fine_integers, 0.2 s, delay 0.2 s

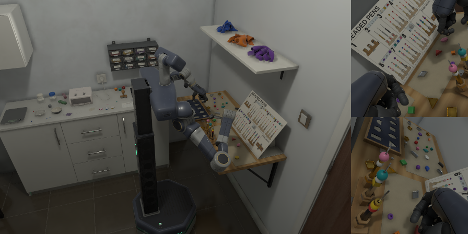R 395 -106 979, -1 0 -100, 43 90 -1, 14, tips 18 27 106, 17 67 108, 6 43 74, -10 40 66, -21 39 60. L 324 157 1061, -1 -3 -100, -88 48 -1, 16, tips 17 -25 107, 17 -69 108, 7 -44 74, -10 -40 66, -21 -39 60. Base. Camera -297 -1358 2062, 23 79 -57, 96 -28 0
39507,-10552,97919,-6879,-30533,83,1378,1781,2658,10644,1732,6747,10756,607,4324,7374,-971,3984,6591,-2102,3866,5982,32395,15737,106147,15855,-26792,367,1608,1680,-2511,10677,1695,-6886,10802,663,-4351,7439,-970,-4012,6592,-2138,-3927,5968,0,0,0

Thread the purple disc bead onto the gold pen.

42579,-5603,91519,-3199,-31202,64,1369,1778,2651,10644,1724,6690,10745,606,4352,7311,-975,3983,6578,-2077,3859,5989,32110,19100,106634,15666,-27174,12,1564,1678,-2459,10628,1692,-6890,10798,666,-4353,7362,-975,-4054,6585,-2118,-3930,5975,-1,4,0
